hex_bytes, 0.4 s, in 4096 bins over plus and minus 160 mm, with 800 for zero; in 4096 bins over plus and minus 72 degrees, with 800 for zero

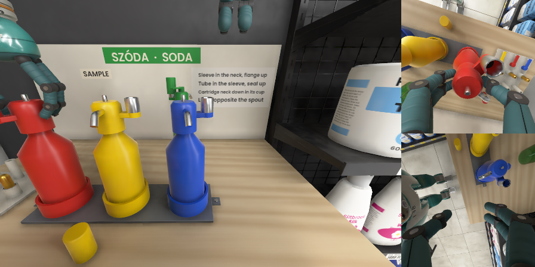R 33 -65 167, -1 100 -1, 17 1 98, 59, tips 0 -39 145, 12 38 147, -12 37 147. L -332 62 276, -1 100 0, -97 -1 -23, 42, tips 0 30 145, 12 -29 146, -12 -29 146. Base. Camera 301, 0 37 93, 100 0 0

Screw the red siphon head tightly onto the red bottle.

80080080080080080086C8008008008008008008008008008008038208017FE96FCAD80076E7B280087A7CC8008777D8800800800
